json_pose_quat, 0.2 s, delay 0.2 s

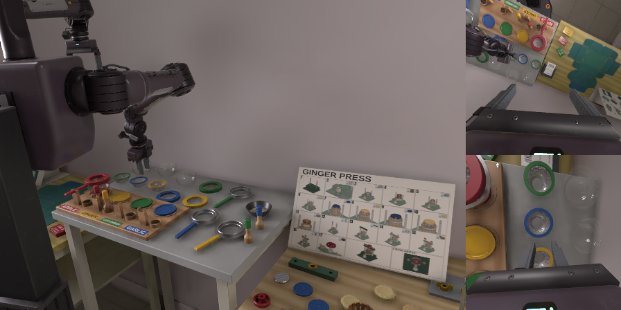R 544 -17 89, 27 12 -96, 95 -19 25, 31. L 567 185 496, 0 0 -100, 0 100 0, 110. Base. Camera -748 -776 636, 91 26 -33, 25 -97 -7
{"right": {"position": [0.544, -0.017, 0.089], "rotation": [0.042, 0.759, 0.634, 0.143], "gripper": 0.031}, "left": {"position": [0.567, 0.185, 0.496], "rotation": [0.002, 0.001, 1.000, 0.000], "gripper": 0.110}, "base": [0.000, 0.000, 0.000]}

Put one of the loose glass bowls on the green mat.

{"right": {"position": [0.619, -0.039, 0.084], "rotation": [0.133, 0.742, 0.645, 0.126], "gripper": 0.030}, "left": {"position": [0.567, 0.186, 0.496]}}
